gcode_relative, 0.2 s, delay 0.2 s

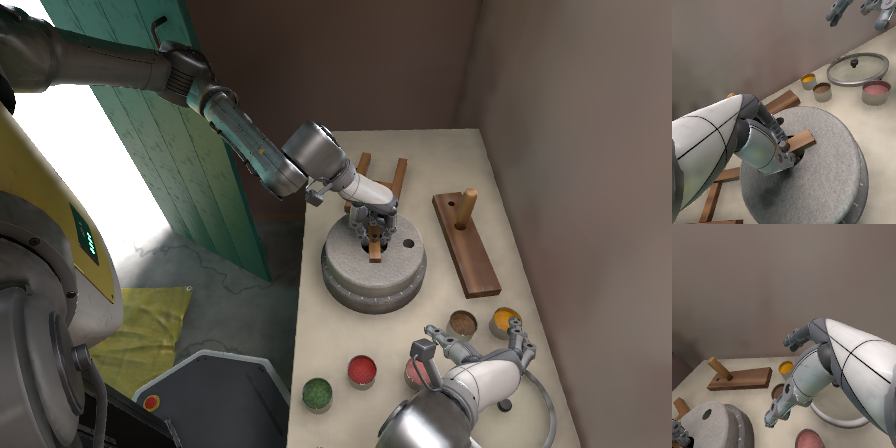R 509 -318 923, 50 65 -57, 79 -61 0, 104, tips 9 -10 133, 26 112 135, 7 113 135, -11 44 71. L 533 -59 848, -9 -15 -98, -80 60 -2, 8, tips 16 -33 134, 17 -66 136, 7 -49 68, -11 -46 60. Base. Camera 209 -418 1504, 34 52 -78, 81 -58 -4

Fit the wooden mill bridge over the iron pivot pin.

T2 G91 G1 X0.0 Y0.0 Z0.0 A0.0 B0.0 C0.0 S11.5
T2 M100 (thumb) -0.3 1.7 0.1
T2 M100 (index) -0.1 -1.7 0.2
